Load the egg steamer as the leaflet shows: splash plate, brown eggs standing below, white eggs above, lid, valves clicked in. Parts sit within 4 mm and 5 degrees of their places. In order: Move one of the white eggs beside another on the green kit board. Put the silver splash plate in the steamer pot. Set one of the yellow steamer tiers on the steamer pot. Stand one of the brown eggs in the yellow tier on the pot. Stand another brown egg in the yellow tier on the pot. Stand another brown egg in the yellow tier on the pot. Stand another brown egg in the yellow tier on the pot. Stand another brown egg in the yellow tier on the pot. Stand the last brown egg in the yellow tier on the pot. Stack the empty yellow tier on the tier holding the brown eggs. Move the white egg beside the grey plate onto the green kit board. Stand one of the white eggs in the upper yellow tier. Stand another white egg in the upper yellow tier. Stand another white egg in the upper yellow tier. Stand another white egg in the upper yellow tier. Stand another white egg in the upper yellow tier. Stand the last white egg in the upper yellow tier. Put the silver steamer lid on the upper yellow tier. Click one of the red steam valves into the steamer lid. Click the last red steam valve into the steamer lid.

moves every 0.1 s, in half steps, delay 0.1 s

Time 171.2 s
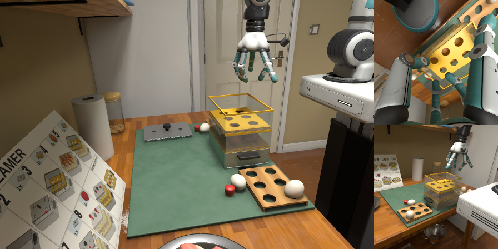C522 R556543465496600496401496489047t500467646i608465633m518525646r481525646l390464632e649434464

R491524582501486510500
R491532578501486510500r500501500
R491540576501486508500t500501500
R492548572501488508500
R492552568501488508500i506498494
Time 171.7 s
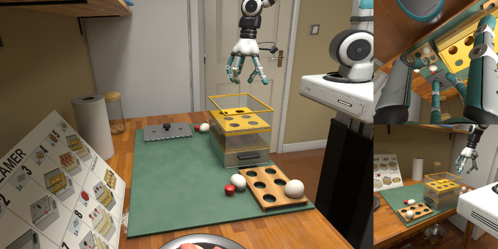C522 R553552486488599495404487475049t500468647i608465633m519526647r481526647l389464631e641434465

R492554566501488508500
R492554566501488508500i504499496
R492554566501488508500i504499496
R492554566503488508500
R492554566503490508500i504499496
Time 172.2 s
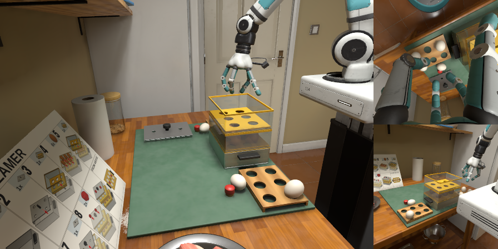C522 R551567505482598493409480463048t500468647i610464632m519526647r481526647l389464631e626436474

R492556564501490508500
R493556562501488506500
R493552558501488506500
R495546540501492506500
R498538518
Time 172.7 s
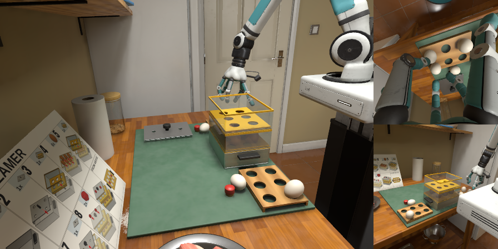C522 R548583522476597491415475453048t500468647i610465632m519526647r481526647l389464631e612442488

R499524506
R500512500
hold
hold
hold
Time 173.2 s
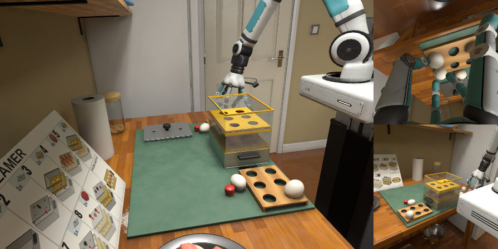C522 R548587523476597492415475453048t500468647i610465632m519526647r481526647l389464631e610444491

hold
hold
R502498496
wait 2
R500500500
hold
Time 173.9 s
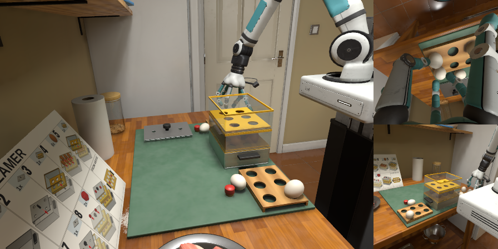C522 R548587522476597492415475453048t500468647i610465632m519526647r481526647l389464631e610444490

hold
R500510498
R496524498
R494536497
R494540495
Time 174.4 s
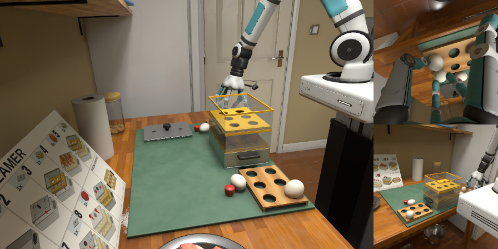C522 R547592522476597492415475453048t500468647i610465632m519526647r481526647l389464631e606446493

R496536496
R498526498
R500514500
hold
hold
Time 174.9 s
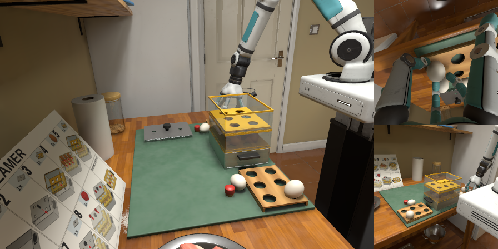C522 R546599522476597492415475453048t500468647i610465632m519526647r481526647l389464631e602450496

Rt500502500i503499497m499498500r501499500
Rt500505500m497495500r503496500
Rt500508500m495492500r505493500
Rt500510500m493491500r506491500
Rt500511500m499499499r507490500
Rt500502499m497496498r501498499l499499499
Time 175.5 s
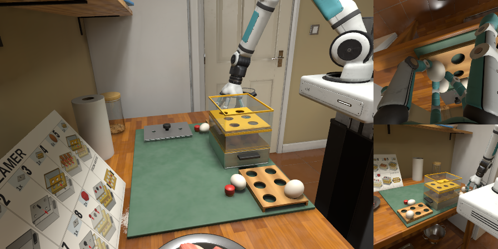C522 R546598521475597492415475453036t500475648i610465632m516522649r485521648l389464631e602449495

Rt500506495i501499499m495493495r503496496l501500500
Rt500510493i497501502m492489494r506492493l504501503
Rt500508496i494502505m494492496r505494496l506502505
Rt500507497i494502505l506502505
Ri494502505m495493497r504495497l506502505
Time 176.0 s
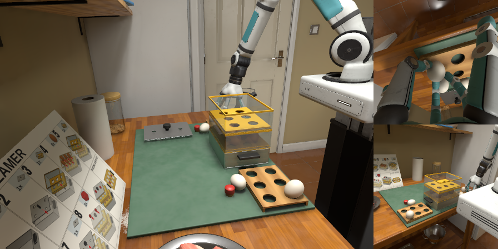C522 R546598521476597492415475453036t500475647i606466636m516521647r485521647l394465635e602450496

Ri494502505l506502505
Rl506502504
R502496500l506502504
R502482500
R502466498l505502503
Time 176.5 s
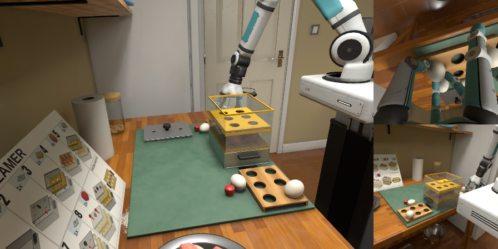C522 R546597522476597492415475453036t500475647i599468641m516521647r485521646l402468641e603449495

R503448492
R501432484500504500500
R498420474500506500500l503501501
R495412463500506500500t500509496m494493496r505494497
R494406459498508500500t500510495m493492495r506493496l502501501
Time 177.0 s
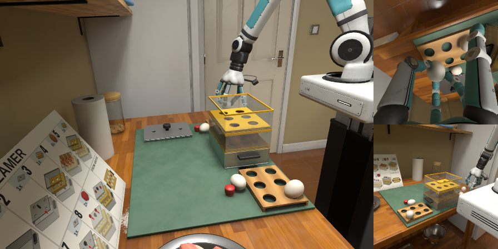C522 R545578516475597493414475456036t500475646i598468641m516521647r485521646l408470644e615440483

R495406459498508500500t500511495m493491495r506492496l503501501
R495408459500508500500
R494412455500510500500
R491420443498510500500
R488432431498510500500
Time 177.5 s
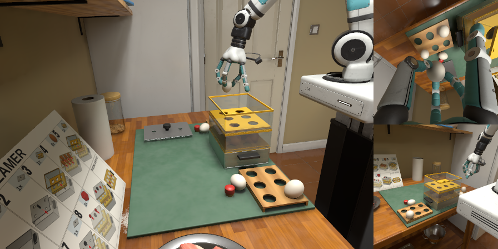C522 R544553503474597495410474464035t500475646i598468641m516521647r485521646l411471645e634434469

R485450418498512500500
R486468408498514500500
R484486404500514500500
R484498402500514500500
R484508402498514500500
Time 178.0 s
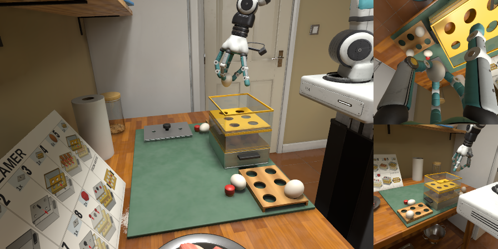C522 R539546478474597499406475476035t500475646i598468641m516521647r485521646l411471645e642434464

R486518408498512500500
R489542437498510500500
R493562469498508502500
R495560492
R498542500
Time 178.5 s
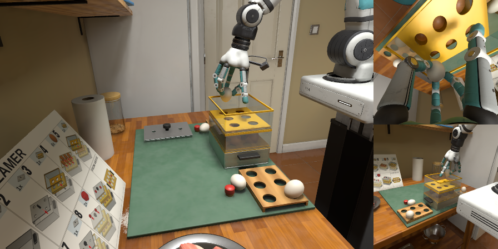C522 R536558463474597501405475485035t500475646i598468641m516521647r485521646l411471645e632434464

R500522502498500500500
R502510502t500509496m494493497r506494497
Rt500507497m495494497r505495497
hold
R500498502
hold
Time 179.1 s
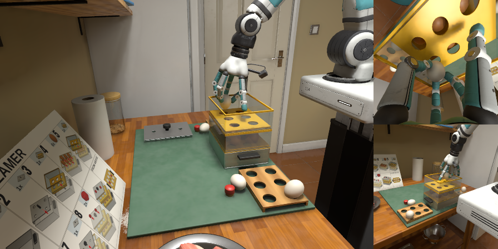C522 R536561463474597501404475485036t500475646i598468641m516522647r485521646l411471645e629435464

hold
R502498502
R502498504
hold
hold
R502498502
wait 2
R498508502496500498500
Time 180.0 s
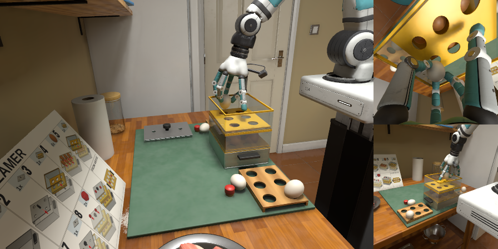C522 R536561463474597501404475485036t500475646i598468641m516522647r485521646l411471645e630435464

R494520501494500495500
R494524503494500495500
R496522502496500498500
R500518502498500498500
R500514500t500506498m496495498r504496498
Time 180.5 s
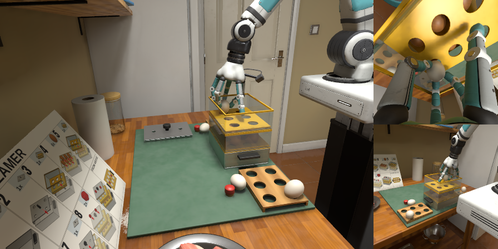C522 R534567463478597497404477486036t500475646i598468641m516522647r485521646l411471645e622436465

R500508500t500502499m499498499r501499499
Rt500499500i501500500m500501500r500501500
Rm500501500
Rt500499500m500501500r499501500
Rm501501500
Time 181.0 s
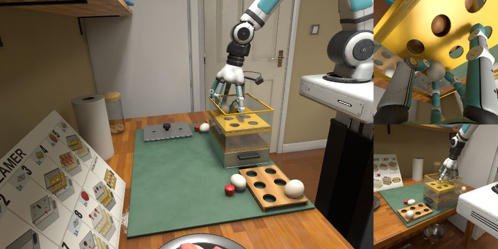C522 R534568463478597497404478486040t500473647i599468641m517523647r484523647l411471645e621436465

Rt500497500i499500501m502503500r498502500
Rt500497500r498503500
Rt500497500i503499498r499502500l494498497
Ri508497494m500501499l486495492
Ri506498496m500500499l484495491
Ri509497492l485495490
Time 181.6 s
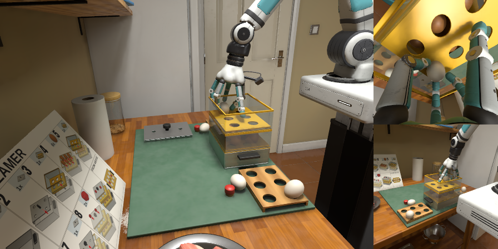C522 R534568463478597497404478486046t500470647i604466637m518525647r482525647l399467639e621436465

Ri508497493l489497492
Rl493498494
Ri505498496
R502496502l498499498
R504480502i501500499
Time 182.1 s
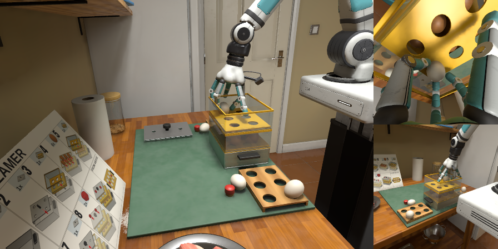C522 R534568463478597497404478486046t500470647i612463630m518525647r482525647l388464630e621436465

R506462505
R507446511500496500500
R504438520502490498500t500499500i502499498r499500500
R501438540505480494500
R497444560507470493500
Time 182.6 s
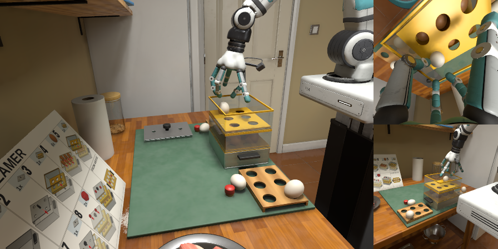C522 R535554468480598497405479477046t500469647i612463630m518525647r482525647l388463630e631434465

R494462572507464493500i501500499
R493480576509464493500
R493500576509464493500
R493514576506464495500
R494530574506464495500i502499498
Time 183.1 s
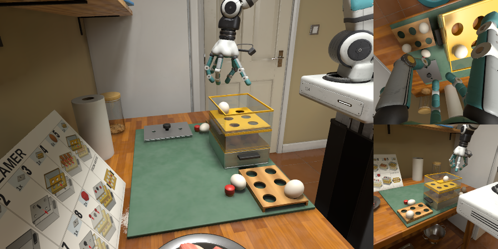C522 R533550488487599497418487444047t500469647i611464631m518525647r481525647l388463630e626435469

R494546570507464493500
R494560568505464492500
R494568566505464492500i501500499
R496574566505464494500
R496576564505464494500
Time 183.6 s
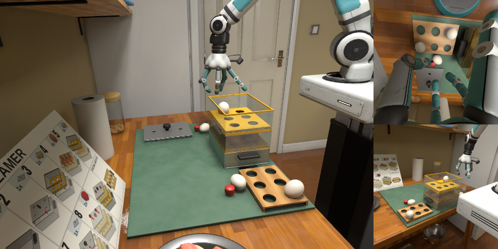C522 R532567507495600497442495419047t500469647i612463630m518525647r481525647l388463630e609441478

R497574562505464494500
R497570556505468494500
R499558538504478496500
R500544518502488498500
R502526504502496500500
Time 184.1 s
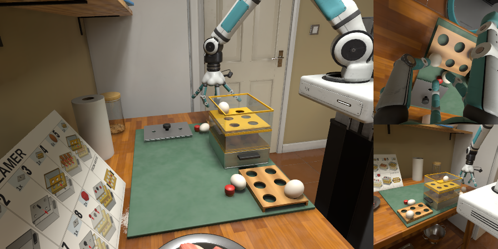C522 R531585519501600499464499407047t500469647i611464631m518525647r481525647l388463630e595451488

R502512500
hold
hold
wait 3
R500498498
hold
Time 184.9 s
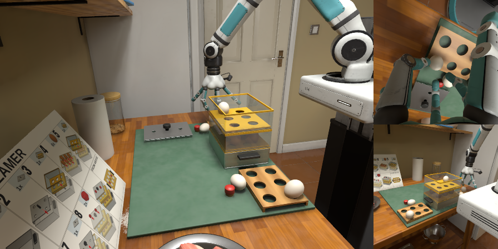C522 R530587519500600500464500407047t500469647i611464631m518525647r481525647l388463630e594451488

R502498498
hold
hold
R502512498
R500526498
R500536498
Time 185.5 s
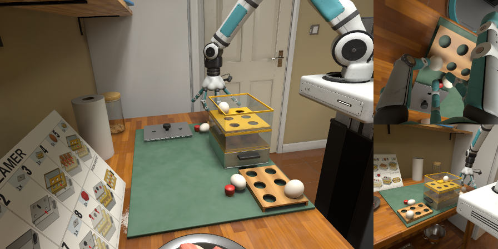C522 R530590519500600500464500407047t500469647i611464631m518525647r481525647l388463630e593453488

R502538498
R502534498
R502526500
R502514500
hold
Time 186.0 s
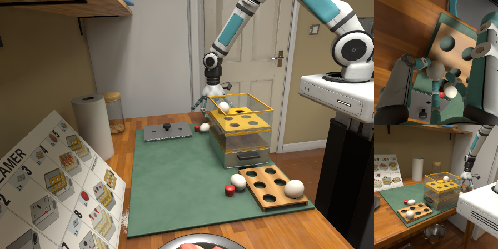C522 R530598519500600500464500407047t500469647i611464631m518525647r481525647l388463630e588457491

hold
Rt500502500m499499500r501499500
Rt500506500m497496500r503496500
Rt500509500m495493500r505493500
Rt500511500m494491500r507491500
Rt500500499m493490500r502497500
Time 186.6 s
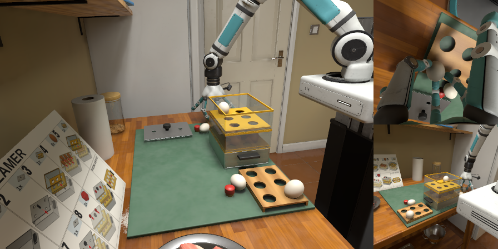C522 R530598519500600500464500407037t500474648i611464631m516521648r484522648l388463630e588457490

Rt500505497i501500499m498497498r503497497
Rt500510494i498500501m496495495r505494495l503501502
Rt500514493i495502504m495493493r507492494l506502505
Rt500510496i494502505m497495496r504494497l506502505
Ri495502504l506502505
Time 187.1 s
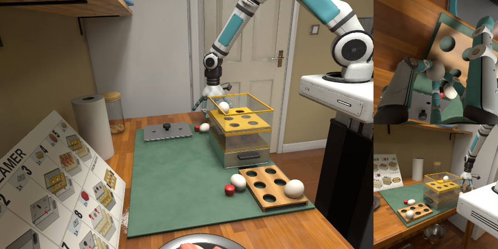C522 R530598519500600500464500407035t500475646i604466637m515521646r485521647l392465634e588457491

Ri497501502l506502505
Rm496494497l506502505
Rl506502504
R502496498i502499499r504493497l506502504
R502482498t500510496l503501502
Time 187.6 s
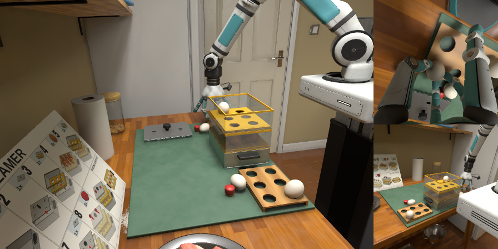C522 R530598519500600500464500407036t500474647i597469642m515521646r485521647l401468641e588457490

R502464498m496493497l504501502
R503446486500494502500r504492496
R504434472500488500500t500510495
R506424456500480500500l504501502
R507420442500474500500t500511495i499500500r505491496l504502502
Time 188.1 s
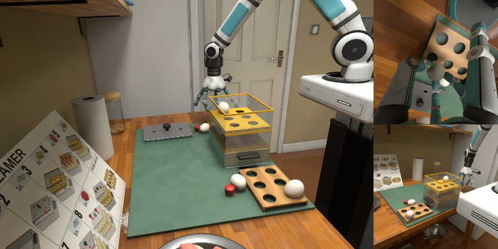C522 R531583513500600500473500404035t500475647i600467640m515521646r485521647l406469643e597448484

R508418436500470500500t500512495m495492497
R508418436500470500500i498501501m495492496l503501501
R507416438498470498500i496502502
R505416438498470498500i495502503m496492496
R506422434498470500500
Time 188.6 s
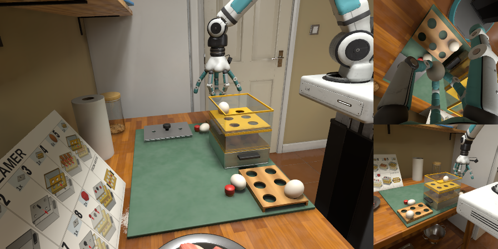C522 R532560495500600500501500400035t500475647i595469642m514521646r484521647l411471645e613439473

R508426428498468500500i495501502
R509438422500466500500
R509454416500466500500
R510474413498466498500i498501501
R508490410498464498500
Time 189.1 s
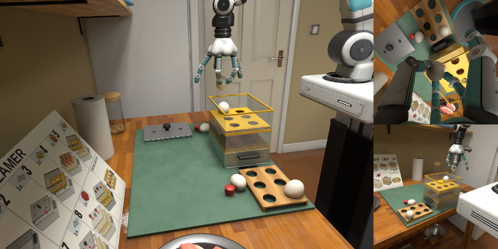C522 R534546472500600501533501405035t500475647i590470644m515521646r484521647l411471645e624435466

R508508412498464500500
R507522414498466500500
R507540424498470500500
R507554438498474500500
R505552464498484500500
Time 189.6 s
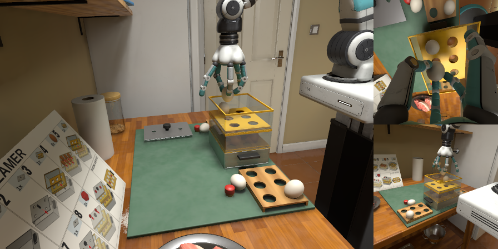C522 R536554450501600501560500420035t500475647i589471645m515521646r484521647l411471645e620436461

R503540486498492502500
R502524498
R504510502
hold
hold
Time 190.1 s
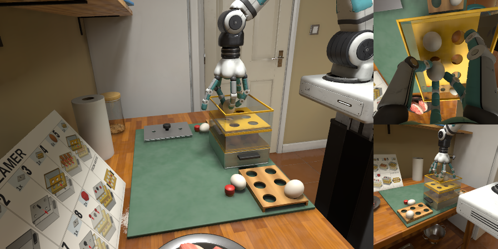C522 R536561448500600500563500422035t500475647i589471645m515521646r484521647l411471645e617437461

R500498502
hold
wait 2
R504498504
hold
R502498504
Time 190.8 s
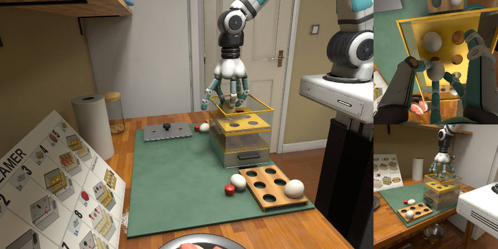C522 R536561448500600500563500422035t500475647i589471645m515521646r484521647l411471645e617437461

hold
hold
hold
R502508502500500498500
R502520502
R500522502500500498500
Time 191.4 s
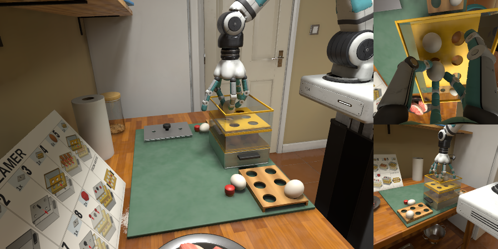C522 R536564448501600500563499422035t500475647i589471645m515521646r484521647l411471645e615438460

R500520500
R502518500m497492496r505490495
R502514502t500509496m498494497r503492497
R502506502500500500500t500503499m499498499r501497499
R502500502t500499500m500501500r500501500
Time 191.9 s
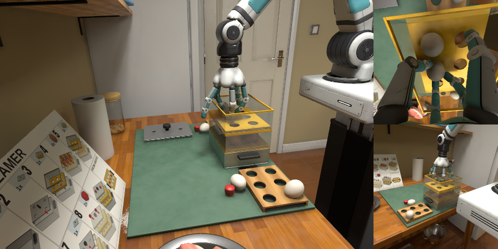C522 R536568448502600500563499422036t500475647i589471645m515521646r484521647l411471645e612439460

Rr500501500
Rt500499500m501501500r500501500
Rr499501500
Rt500497500m502502500r498502500
Rm502502500r498503499
Ri504499498r499502499l496499498
Rt500499499i513496493r500501500l486496492
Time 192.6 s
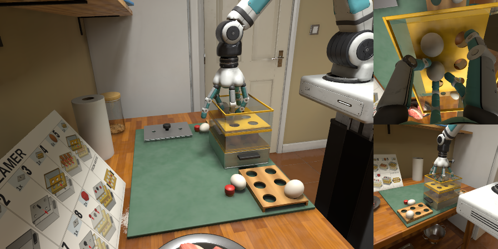C522 R536568448502600500563499422044t500470647i590471645m517524646r482525646l410471644e611439460

Ri513496492l484495490
Ri513496492r500499500l485495490
Ri512496491l489496491
Ri510497492
Ri507498494l495498496
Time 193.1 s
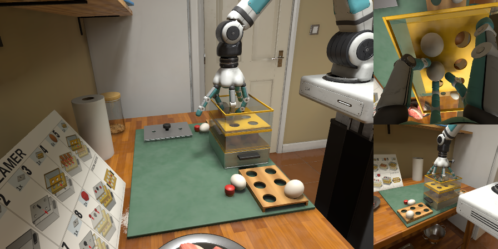C522 R536568448502600500563499422044t500470646i609465633m517524646r482524646l391464632e611439460

R502496502l497499498
R502482502i502499498
R502464504500502500500
R505448512500506500500
R508442523498512500500t500498500m502502500r499502500
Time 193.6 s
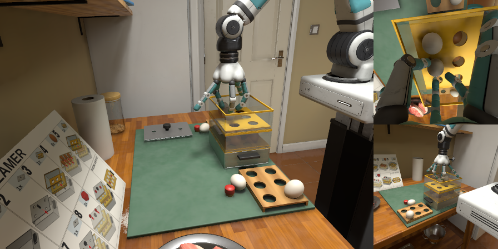C522 R536561449502600500561499421044t500470646i612463629m517524646r482524646l387463629e616438461

R514452541494522499500
R521468560492530499500
R522482570492534499500
R524490572492534499500
R524496572490536497500
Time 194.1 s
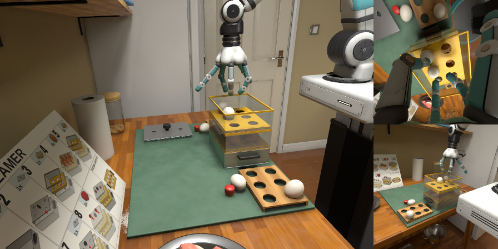C522 R541553464501600493537493407049t500468646i613463629m519526646r481526646l387463629e626435465

R524498570490536497500
R522500570492536497500
R522500572492536497500
R524502570492534497500
R524506568492534497500
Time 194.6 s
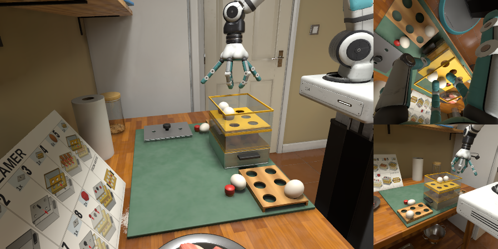C522 R547553484499599483503483401049t500468646i613463629m519526646r481526646l387463629e628435469

R521522564492536497500
R517544554492534497500
R513572537494530495500
R508592521494526495500
R503598508494520497500
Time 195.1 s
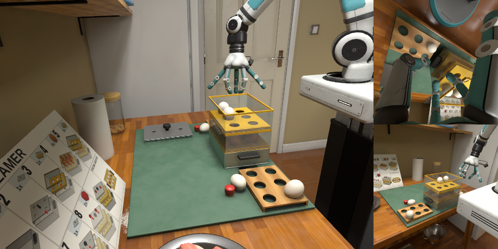C522 R551569496496597476473476407049t500468646i613463629m519526646r481526646l387463629e619438477

R502594502496516498500
R502572500498510500500
R500548498500506500500
R502526496
R502510498
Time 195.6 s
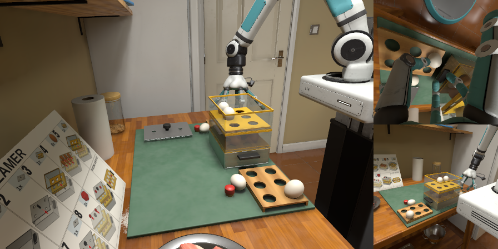C522 R551587496495597474464474410049t500468646i613463629m519526646r481526646l387463629e606443484

R502502500
hold
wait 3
R502500498
hold
R502498498
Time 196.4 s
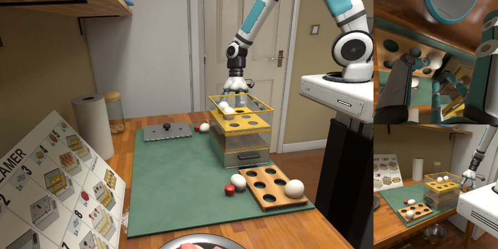C522 R551587495495597475464475410049t500468646i613463629m519526646r481526646l387463629e606444484

hold
hold
hold
R500512498
R498526496500500502500
R499534494
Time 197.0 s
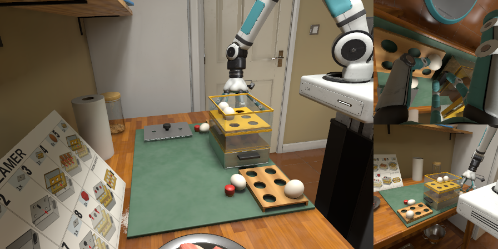C522 R550590495495597475464474410049t500468646i613463629m519526646r481526646l387463629e604445484

R499538492
R501536494
R500528496
R502514498
hold
